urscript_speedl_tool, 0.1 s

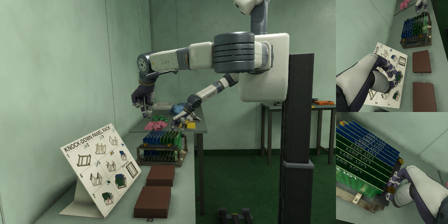R 49 383 1538, -3 99 -14, -98 0 20, 16, tips 17 31 123, 23 60 124, 4 64 125, -10 40 61, -21 40 54. L -87 160 941, 0 100 0, 42 0 -91, 11, tips 15 -34 124, 24 -60 126, 7 -60 126, -10 -40 66, -22 -39 59. Base. Camera 1336, -1 16 99, 100 5 0

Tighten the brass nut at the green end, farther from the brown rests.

speedl(in_tool([-0.009, -0.002, -0.003, -0.07, 0.01, 0.93]), a=5) # right
rq_move(253) # right
set_thumb([0.008, 0.047, -0.029]) # right
set_index([-0.003, -0.019, -0.019]) # right
set_middle([-0.001, -0.018, -0.019]) # right
set_ring([0.000, 0.000, -0.010]) # right
set_little([-0.006, -0.001, -0.016]) # right
speedl(in_tool([0.000, 0.000, 0.000, 0.00, 0.00, 0.00]), a=5) # left
rq_move(224) # left
set_thumb([0.000, 0.000, 0.000]) # left
set_index([0.000, 0.000, 0.000]) # left
set_middle([0.000, 0.000, 0.000]) # left
set_ring([0.000, 0.000, 0.000]) # left
set_little([0.000, 0.000, 0.000]) # left
set_base([0.000, 0.000, 0.00])
